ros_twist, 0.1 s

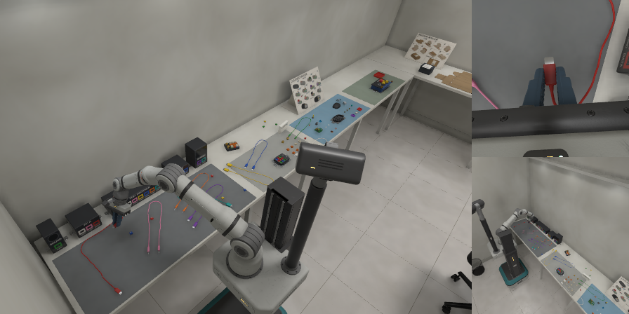R 364 -610 116, 40 13 -91, 34 -94 1, 15. Base. Camera 617 432 1419, -54 -52 -66, -72 69 6

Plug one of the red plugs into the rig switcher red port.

twist: {linear: {x: -0.061, y: -0.082, z: 0.017}, angular: {x: 0.01, y: 0.00, z: -1.15}}
gripper: {position: 0.000}
cmd_vel: {linear: {x: 0.000, y: 0.000}, angular: {z: 0.00}}
